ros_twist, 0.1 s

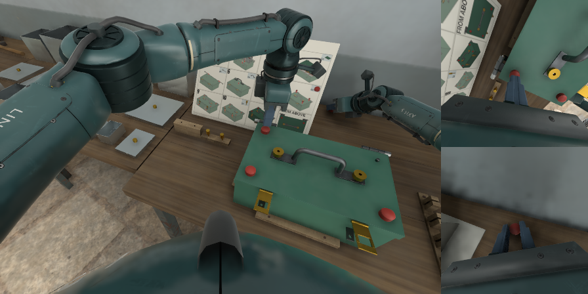R 719 -427 829, 73 11 -67, 14 -99 0, 22. L 499 -121 950, 0 1 -100, -99 12 0, 0. Base. Head 0 48. Camera 108 0 1284, 67 0 -74, 0 -100 0

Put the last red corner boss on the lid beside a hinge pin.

right_twist: {linear: {x: -0.148, y: 0.022, z: 0.103}, angular: {x: 0.00, y: 0.00, z: 0.13}}
right_gripper: {position: 0.000}
left_twist: {linear: {x: 0.000, y: 0.000, z: 0.000}, angular: {x: 0.00, y: 0.00, z: 0.00}}
left_gripper: {position: 0.000}
cmd_vel: {linear: {x: 0.000, y: 0.000}, angular: {z: 0.00}}
head: {pan: 0.00, tilt: 0.00}
